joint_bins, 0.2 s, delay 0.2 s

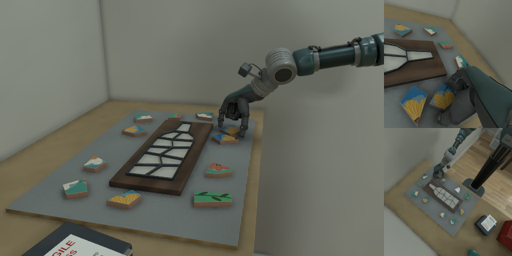R joints -26 37 1 108 7 -48 68, 390 -352 25, 16 19 -97, 76 -65 0, 52, tips 15 1 124, 15 93 125, 6 43 74, -10 40 66, -21 39 59. Torso joints 800. Base. Camera 276 502 354, 24 -90 -36, -97 -26 0

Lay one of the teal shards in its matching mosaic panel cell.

128 129 129 130 129 126 128 138 128 128 128 128 128 128 128 128 128 128 128 128 128 128 128 128 128 128 128
